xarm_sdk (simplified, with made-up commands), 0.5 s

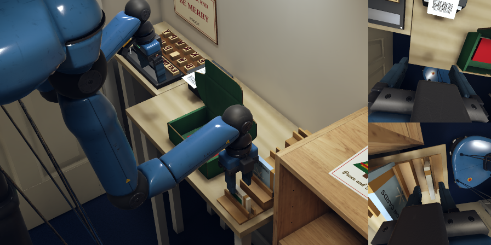R 449 -252 87, 0 0 -100, -99 13 0, 40. L 536 228 172, 11 -1 -99, -12 -99 0, 94. Base. Camera -327 -1095 1284, 45 62 -65, 77 -64 -7
right.set_servo_cartesian([448.9, -252.2, 87.0, 180.0, -0.1, -97.5])
right.set_gripper_position(363)
left.set_servo_cartesian([536.4, 227.9, 171.7, 180.0, -6.1, -7.0])
left.set_gripper_position(850)
base.move(0.0, 0.0, 0.0)

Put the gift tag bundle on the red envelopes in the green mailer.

right.set_servo_cartesian([445.8, -257.9, 56.4, 180.2, -0.2, -97.4])
right.set_gripper_position(83)
left.set_servo_cartesian([536.5, 227.7, 171.6, 180.0, -6.1, -7.0])
base.move(0.0, 0.1, 0.0)
